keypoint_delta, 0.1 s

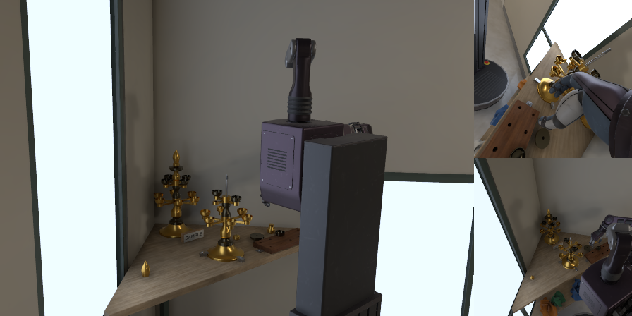R 147 524 1781, 0 100 -1, -80 -1 -60, 49, tips 12 8 104, 20 70 105, 5 70 106, -8 34 55, -18 33 50. Base. Camera 704, 0 20 98, 100 -2 0

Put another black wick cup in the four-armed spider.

R522545536507500501494502504t500500500i500501500m500500500l500500500 B500500500
